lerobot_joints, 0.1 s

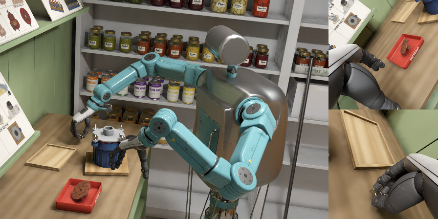R joints 97 63 -118 83 83 -27 17, 564 -408 908, 1 0 -100, 98 19 0, 10, tips 14 33 124, 24 57 126, 7 58 125. L joints 59 49 -27 101 77 -89 -10, 513 271 1092, 0 -1 -100, -71 71 0, 95, tips 15 9 124, 21 -98 126, 4 -103 126. Torso joints 337. Base. Camera 861 1459 1760, -33 -88 -35, -94 31 9
{"right_j1.pos": 97.3, "right_j2.pos": 62.7, "right_j3.pos": -118.4, "right_j4.pos": 83.0, "right_j5.pos": 82.7, "right_j6.pos": -26.7, "right_j7.pos": 16.8, "right_grip.pos": 10, "right_thumb_x.pos": 14.4, "right_thumb_y.pos": 32.9, "right_thumb_z.pos": 124.2, "right_index_x.pos": 24.4, "right_index_y.pos": 56.7, "right_index_z.pos": 125.8, "right_middle_x.pos": 6.5, "right_middle_y.pos": 58.1, "right_middle_z.pos": 125.1, "left_j1.pos": 59.2, "left_j2.pos": 48.6, "left_j3.pos": -26.5, "left_j4.pos": 101.3, "left_j5.pos": 77.0, "left_j6.pos": -89.3, "left_j7.pos": -9.9, "left_grip.pos": 99, "left_thumb_x.pos": 15.2, "left_thumb_y.pos": 9.2, "left_thumb_z.pos": 123.9, "left_index_x.pos": 20.8, "left_index_y.pos": -98.3, "left_index_z.pos": 126.4, "left_middle_x.pos": 4.4, "left_middle_y.pos": -102.6, "left_middle_z.pos": 125.6, "t1.pos": 337.1, "forward.pos": 0.0, "left.pos": 0.0, "turn_left.pos": 0.0}

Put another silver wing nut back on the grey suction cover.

{"right_j1.pos": 102.5, "right_j2.pos": 65.5, "right_j3.pos": -115.1, "right_j4.pos": 87.0, "right_j5.pos": 87.4, "right_j6.pos": -34.5, "right_j7.pos": 10.5, "right_grip.pos": 0, "right_thumb_x.pos": 15.6, "right_thumb_y.pos": 38.6, "right_thumb_z.pos": 123.2, "right_index_x.pos": 23.8, "right_index_y.pos": 53.4, "right_index_z.pos": 124.4, "right_middle_x.pos": 6.4, "right_middle_y.pos": 55.3, "right_middle_z.pos": 124.1, "left_j1.pos": 59.2, "left_j2.pos": 48.6, "left_j3.pos": -26.5, "left_j4.pos": 101.3, "left_j5.pos": 77.0, "left_j6.pos": -89.3, "left_j7.pos": -9.9, "left_grip.pos": 99, "left_thumb_x.pos": 15.3, "left_thumb_y.pos": 8.8, "left_thumb_z.pos": 124.3, "left_index_x.pos": 21.0, "left_index_y.pos": -102.7, "left_index_z.pos": 124.9, "left_middle_x.pos": 4.5, "left_middle_y.pos": -102.5, "left_middle_z.pos": 125.6, "t1.pos": 337.1, "forward.pos": -0.1, "left.pos": -0.1, "turn_left.pos": 0.0}
